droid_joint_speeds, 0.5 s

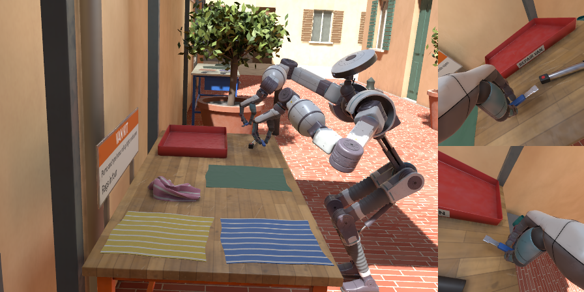R joints 153 44 -109 122 -110 90 -76, 702 -154 941, -1 -2 -100, 88 -47 0, 12, tips 21 38 154, 30 69 155, 6 71 154. L joints 96 61 -43 132 59 -94 54, 649 242 929, 1 1 -100, -100 6 -1, 11, tips 21 -36 154, 29 -69 154, 6 -66 155. Torso joints 270. Base. Camera 875 2399 1459, -1 -97 -26, -100 -1 4

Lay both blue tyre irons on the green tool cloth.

[-0.08, 0.18, 0.10, 0.01, -0.07, -0.32, -0.63, 1.00, 0.000, 0.000, 0.000, 0.000, -0.003, -0.003, 0.000, 0.000, 0.000, 0.14, -0.30, -0.10, -0.19, -0.09, -0.12, -0.03, 1.00, 0.000, 0.000, 0.000, 0.000, 0.000, 0.000, 0.000, 0.000, 0.000, 0.000, 0.000, 0.000, 0.000]
